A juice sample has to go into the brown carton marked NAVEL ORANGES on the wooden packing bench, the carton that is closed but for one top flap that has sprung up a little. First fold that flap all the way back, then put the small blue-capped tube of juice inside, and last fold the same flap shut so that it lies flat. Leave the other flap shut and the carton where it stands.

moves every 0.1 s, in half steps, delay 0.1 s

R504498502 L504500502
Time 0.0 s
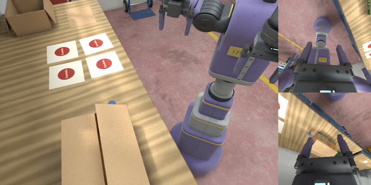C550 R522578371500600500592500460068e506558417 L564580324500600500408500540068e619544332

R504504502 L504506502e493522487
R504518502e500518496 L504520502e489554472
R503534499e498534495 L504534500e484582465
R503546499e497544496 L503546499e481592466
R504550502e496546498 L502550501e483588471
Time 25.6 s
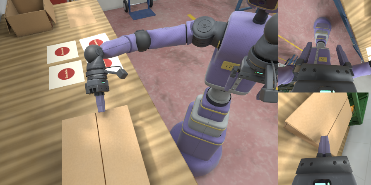C550 R465622328513561422468428439000e498607404 L564596324500600500408500540068e615573321

R498424548503496499540
R496420561504496500540
R496432556504496500540
R498450544504496500533
R502474523
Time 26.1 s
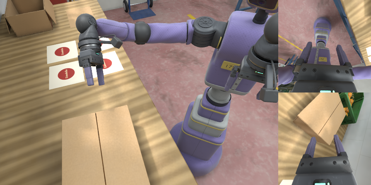C550 R462603342515563424469430435057e498599405 L564596324500600500408500540068e615573321

R504492506500500500500
hold
hold
hold
hold
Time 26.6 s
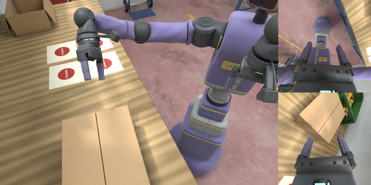C550 R462601343516564425469431435068e498597404 L564596324500600500408500540068e615574321

hold
hold
hold
hold
hold
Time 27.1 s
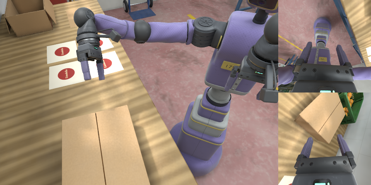C550 R462601343516564425469431435068e498597404 L564596324500600500408500540068e615573321

done
